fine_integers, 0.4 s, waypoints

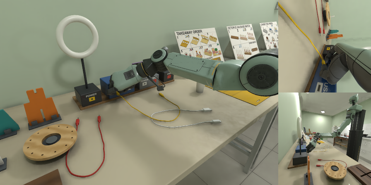R 844 203 40, 72 6 -69, 0 100 8, 0, tips 24 43 128, 25 69 131, 8 55 75, -14 52 67. Camera 228 492 378, 74 -50 -45, -57 -82 -1
84389,20303,4048,403,23388,994,0,2446,4279,12825,2486,6864,13072,818,5451,7517,-1424,5217,6733

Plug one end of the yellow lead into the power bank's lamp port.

83993,20246,4018,411,23388,985,0,2677,5836,12040,2774,5316,12121,820,5386,7581,-1379,5158,6719
